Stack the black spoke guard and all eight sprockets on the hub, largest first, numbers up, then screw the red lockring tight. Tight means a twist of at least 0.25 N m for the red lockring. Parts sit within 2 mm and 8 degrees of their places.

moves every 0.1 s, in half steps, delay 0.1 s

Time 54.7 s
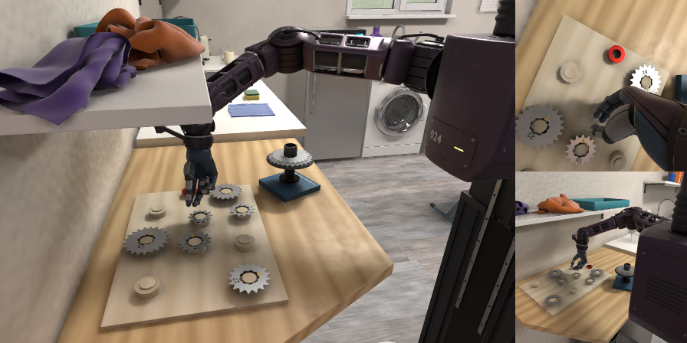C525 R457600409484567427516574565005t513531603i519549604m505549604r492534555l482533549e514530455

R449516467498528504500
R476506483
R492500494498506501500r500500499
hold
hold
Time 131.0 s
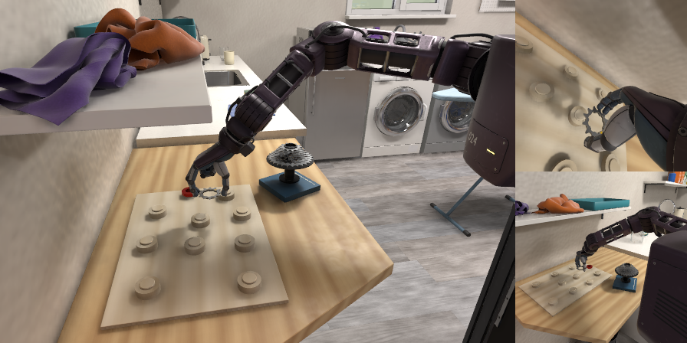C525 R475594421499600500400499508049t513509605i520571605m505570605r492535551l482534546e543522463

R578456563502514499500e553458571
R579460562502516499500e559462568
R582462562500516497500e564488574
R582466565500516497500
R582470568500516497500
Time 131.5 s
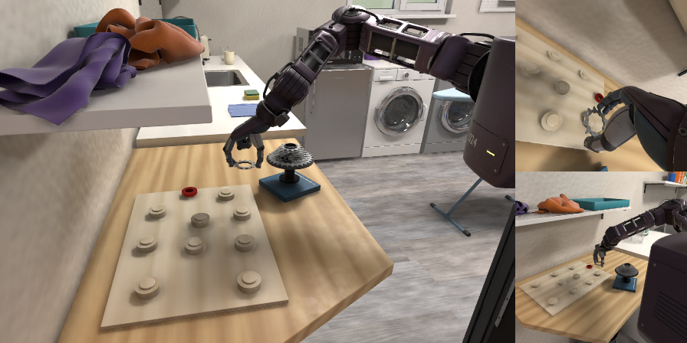C525 R495585437499600500402499521049t513509605i520571605m505570605r492535551l482534546e558517482

R583472566502516499500t501505500i499497500
R585474565502516499500
R581484563502516499500
R575496560500514497500
R558504545500512497500
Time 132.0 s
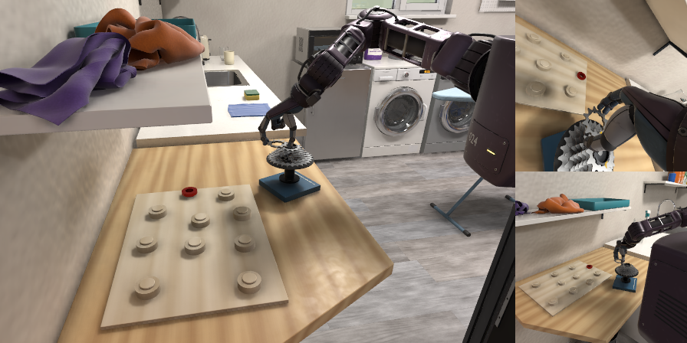C525 R514580453499600500406499534049t513509605i519571605m505570605r492535551l482534546e579519497

R538506531502508499500
R519504513502504499500
hold
hold
hold
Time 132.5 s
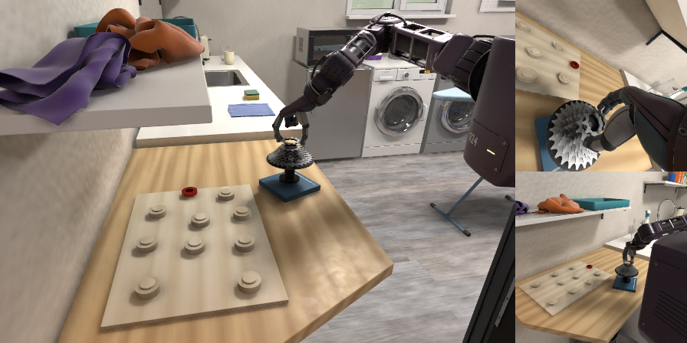C525 R519581458500600501407499537049t513509605i519571605m505570605r492535551l482534546e585521499

R500504497500498497500
R502510496502498496500
hold
hold
hold
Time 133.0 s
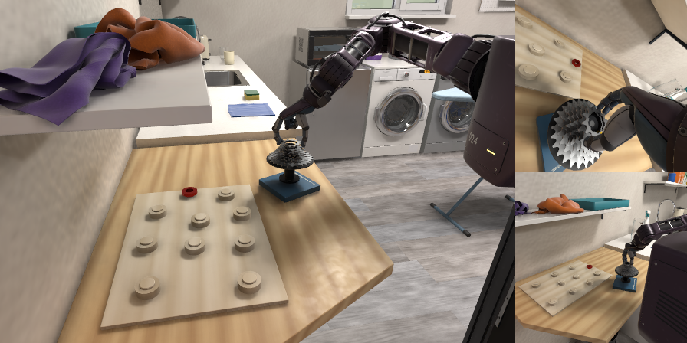C525 R520582458502600502407501536049t513509605i519571605m505570605r492535551l482534546e584521499

R500500497498498501500
hold
R500502497498498501500t499506500i500497500
hold
hold
hold
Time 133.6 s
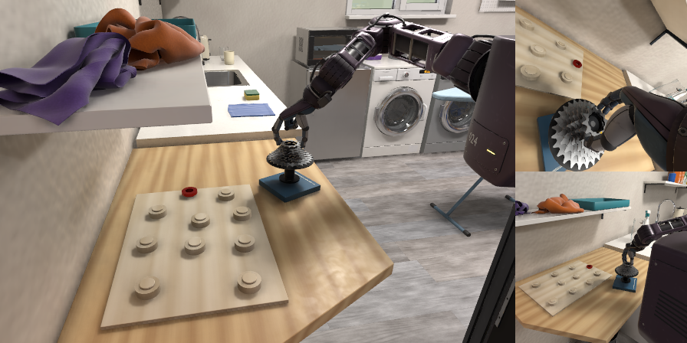C525 R520583458501600500406501535049t513509605i520571605m505570605r492535551l482534546e584522499

hold
R502500499
hold
R502502499
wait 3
R500502497
hold
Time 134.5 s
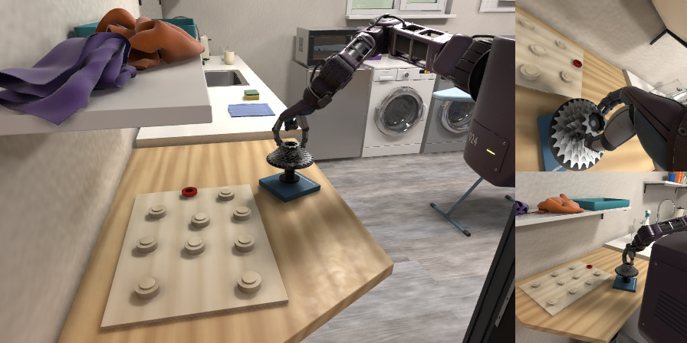C525 R520583458501600500406501535049t512509605i520571605m505570605r492535551l482534546e584522499

R500502497
hold
hold
Rt501505499
hold
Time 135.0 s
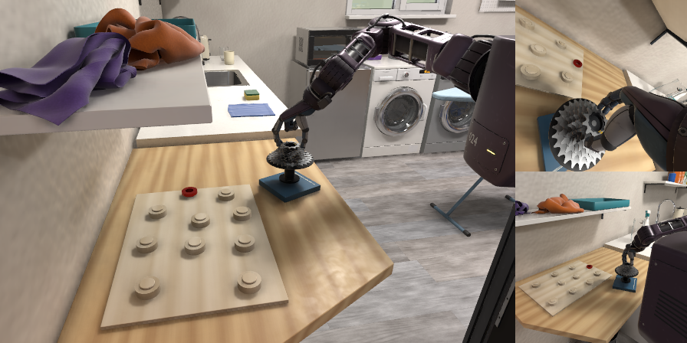C525 R520584458501600500406500535049t512509605i520571605m505570605r492535551l482534546e584522499

Rt501503500i500499500m500499500
Rt500500501i500500501m500500501
Rt499498501i500502500m500502500
Rt499496500i500504500m500504500
hold
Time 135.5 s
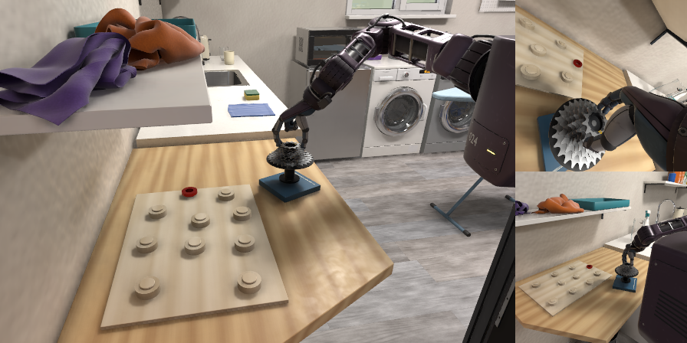C525 R520584458501600500406500535052t512507605i520572606m505572606r492535551l482534546e584522499

Rm500503500r500500501l500500501
Rt500499500r500500502
Rr500500503l500500501
Rr500500502l500500501
Rr500500502l500500501
Rl500500501
R500496497l500500501
R500482497r500500501l500500501e506488501
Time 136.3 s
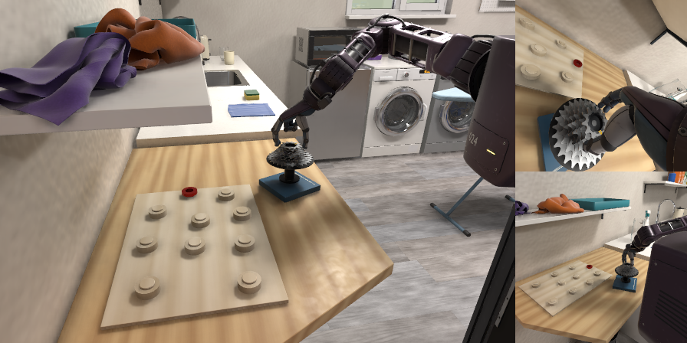C525 R520584458501600500406501535059t512504605i520575606m505575606r492534554l482534548e584522499

R502466499e511482501
R502462499r500499501
R500468497l501499502
R500480497
Rl500500501
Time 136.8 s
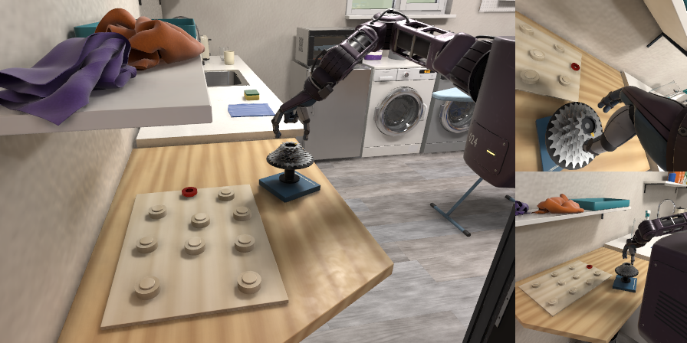C525 R520577458501600500406500535059t512504605i520575606m505575606r492534555l482533549e586519499

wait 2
Rl501500500
hold
B500495503
B499486508
B498474514
B498464519
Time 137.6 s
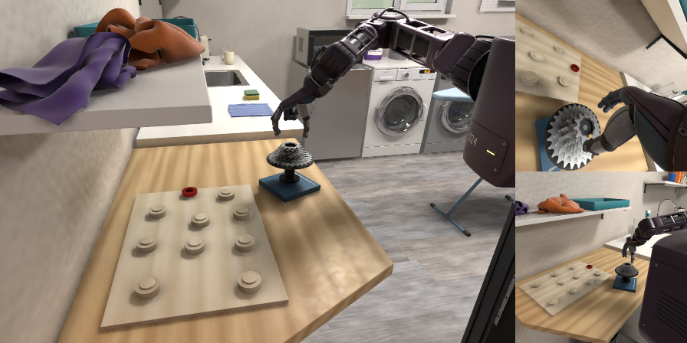C525 R519576459501600501406500534059t512504605i520575606m505575606r492533556l483533550e585519504

B498456524
B498449528
B498445531
B498441533
B498441533
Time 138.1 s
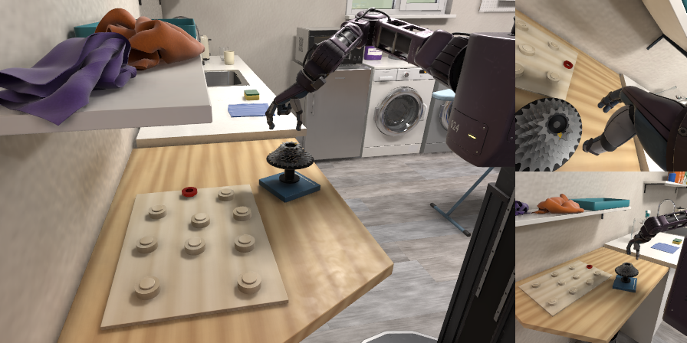C525 R515576474501600501403501525059t512504605i520575606m505575606r492533556l483533550e575519525

B498442532
B498446530
B498451527
B498457524
B498466519
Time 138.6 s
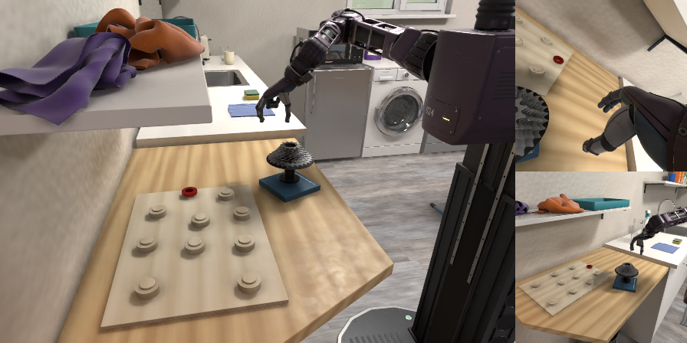C525 R509576489501600501401501514059t512504605i520575606m505575606r492533556l483533550e563518546

B499476513
B499487507
hold
hold
hold
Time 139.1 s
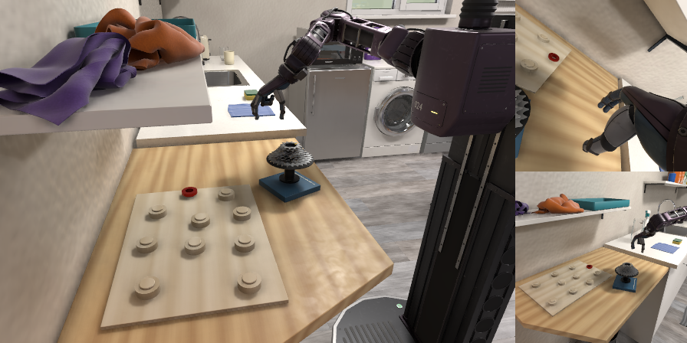C525 R507576494501600501401501511059t512504605i520575606m505575606r492533556l483533550e560518550

hold
hold
R484508484500494500500
R465518464501488502500
R443528446501482502500
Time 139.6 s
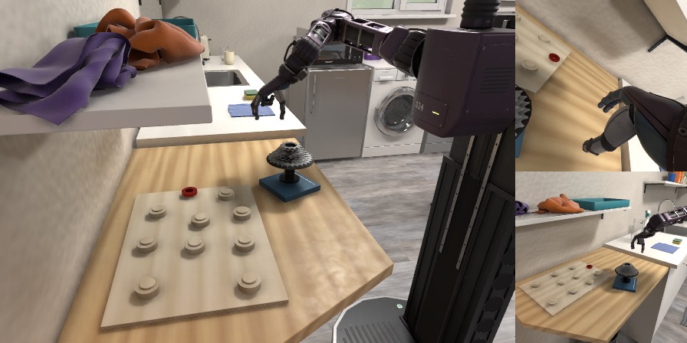C525 R505577492501600501400501508059t512504605i520575606m505575606r492533556l483533550e557518548

R428532435500478503500
R422532430498474501500e436516441
R419532427498474504500e438520437
R419530427498474504500
R419530427498474504500
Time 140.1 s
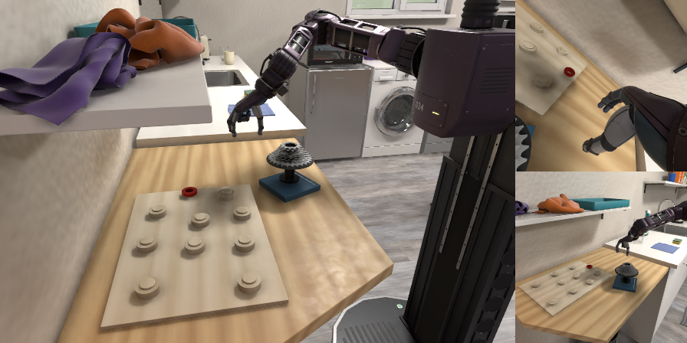C525 R487585476499600501401499489059t512504605i520575606m505575606r492533556l483533550e541520533

R420534428498474504500
R422542430498474504500
R426548432498474504500
R428552435498474504500e463540414
R429554436498474504500
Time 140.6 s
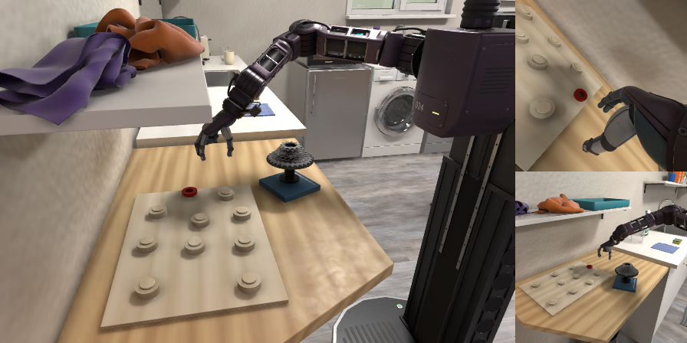C525 R467596459498600499406498467059t512504605i520575606m505575606r492533556l483533550e530529512

R433552441498476504500
R448540452498482504500
R463528468500488503500
R482512484500494503500
R495504494
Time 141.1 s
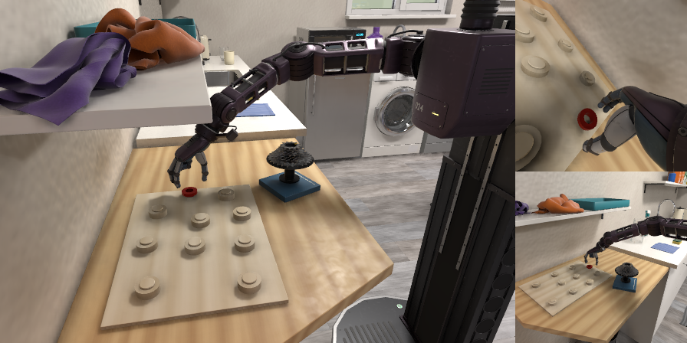C525 R454606447497600498412497452059t512504605i520575606m505575606r492533556l483533550e527541496

hold
hold
R505510491t501503500i500497500m500496500
R509518485
R509522485i500497500
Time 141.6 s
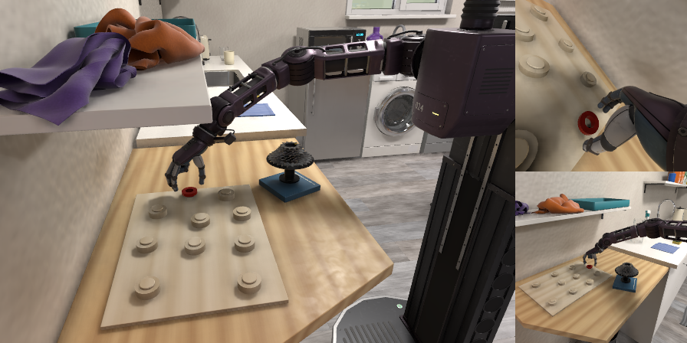C525 R454608446497600498412496452054t513506605i520573606m505572606r492533556l483533550e527542495

R505516493t500504500m500497499
R503508497t501518498i500492499m500491498r500500498l500500498
Rt500505500i500498500m500497500r500501500l500499500
Rt500496500i500501500m500503501
Rt499490500r500500501l500500501
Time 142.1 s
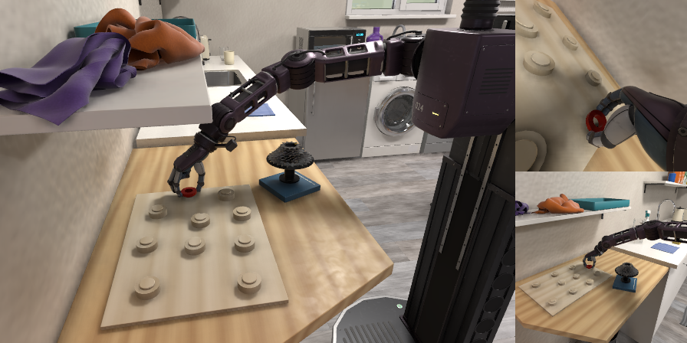C525 R454611445497600498412496452042t513514605i520569606m505568605r492534555l482533550e527544494

hold
Rt500505500i500496500m500495500
Rt500506500
Ri500496500m500494500
Rt500504500i500495500m500496500
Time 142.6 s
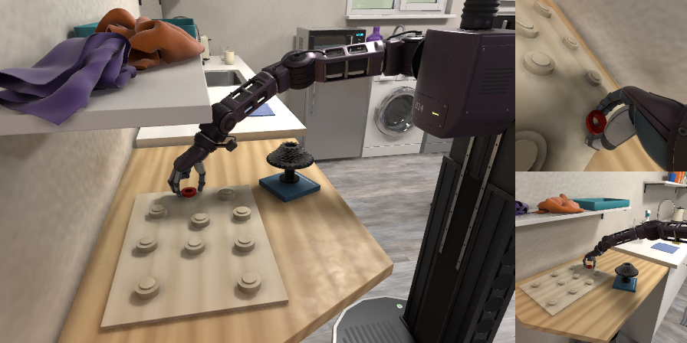C525 R454611445497600498412496452040t513513605i520567606m505566606r492534556l482533550e527543494

Rt500504500i500498500m500498499
Rt500502500i500497500m500498500
Rt500504499i500497499m500496499
Rt501510498i500494499m500493498r500500498l500500498
Rt501515497i499493499m500492498
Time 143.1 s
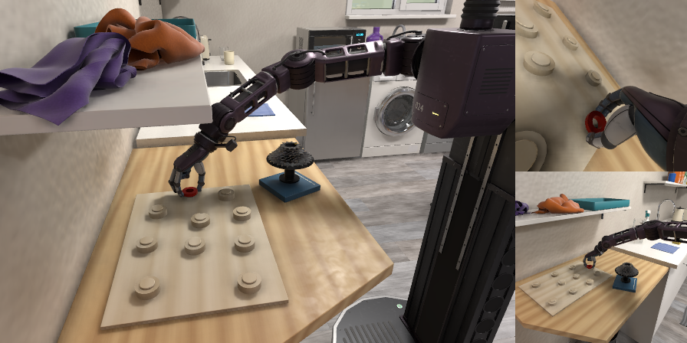C525 R454611445497600498412496452035t513515604i520563605m505563605r492534556l482533550e527543494

Rt501514497i499495499r500500497l501500498
Rt500513498i499494499l501500498
Rt500510498i500495499m500494498r500500498
Rt500508499i500496500m500495499r500500498l500500498
Rt500506499i500497500m500496499r500500498l500500498
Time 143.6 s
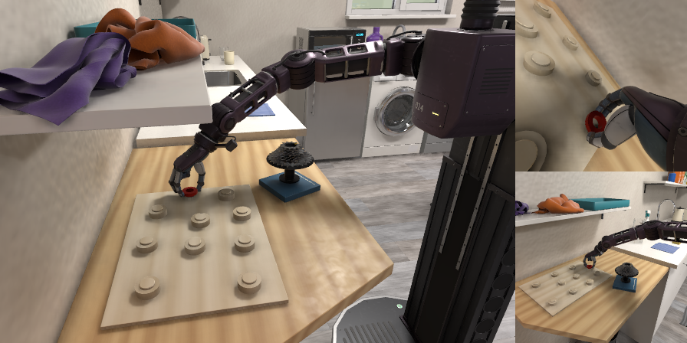C525 R454611445497600498412496452034t513516604i520562605m505562605r492534552l483533547e527544494

Rt500505500i500498500r500500498
Rt500503500i500499500m500497500r500501499l500501499
Rt500503500m500498500l500501500
Rt500502500r499501501l500500501
R503496497r499500502l500500502
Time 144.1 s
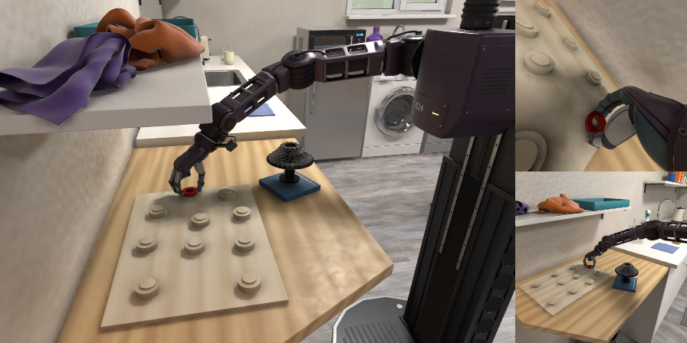C525 R454611445497600498412496452036t513515605i520563606m505563606r492534550l482534545e527543494

R503492497i499500500r500500503l500499502
R502488499t500502500l500499502
R502482499
R502474499m500499500r500500501
R502468499l500500501
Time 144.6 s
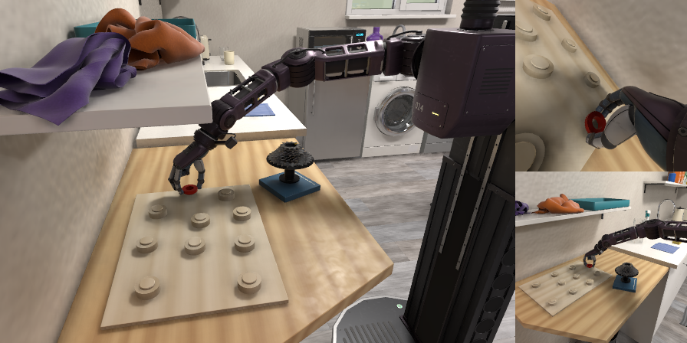C525 R454608445496600498412496452036t512514605i519563606m505562606r492534553l482533548e526541495

R504468499
R504470499r500500501
R502478499
R502490499
hold
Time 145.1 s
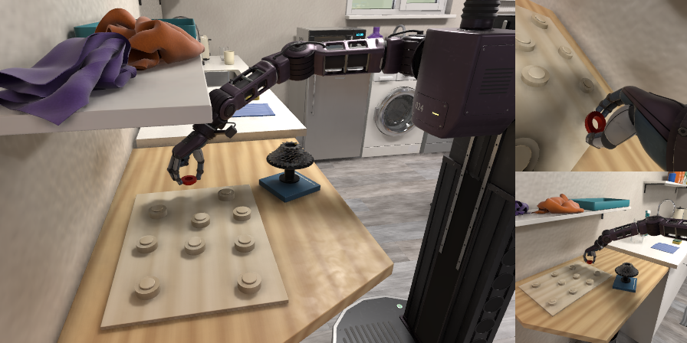C525 R454602445497600498412496452036t512514605i519563606m505563606r492534554l482533549e526538496

hold
hold
R520482502500494500500e504474520
R539462504500486500500
R560440510500478500500
R574432511500474500500
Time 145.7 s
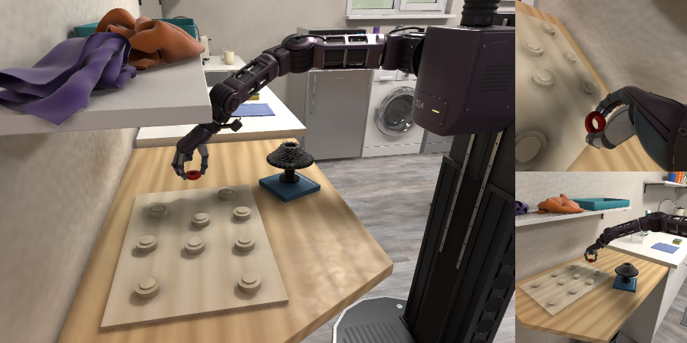C525 R460596446496600498417496445036t513514605i519563606m505563606r492534554l482533549e527531504

R581422514500472500500
R584422511502470499500
R590428512502470499500e533454566
R595442512502468499500e536462563
R606462516500468497500e539474564
